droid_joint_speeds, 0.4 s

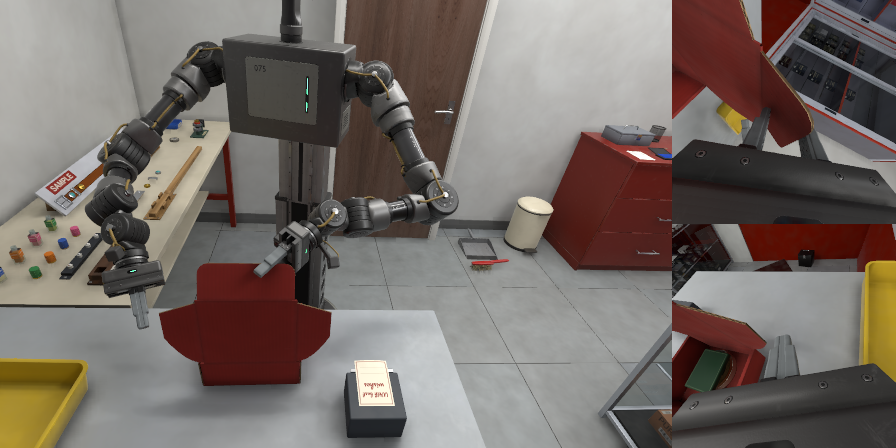R joints 53 22 -60 68 -30 -18 -123, 734 -87 197, 62 52 -59, 65 -76 0, 0. L joints 37 39 -60 109 7 -37 -27, 643 144 309, 88 -41 -24, 30 9 95, 38. Torso joints 919. Base. Camera 1167 384 809, -83 -15 -54, -23 97 7

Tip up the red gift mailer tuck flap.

[0.00, -0.01, 0.00, -0.01, 0.00, 0.01, 0.00, 1.00, -0.33, -0.15, -0.13, -0.19, 0.83, 0.63, -0.98, 0.68, 0.000, 0.000, 0.000, 0.000]
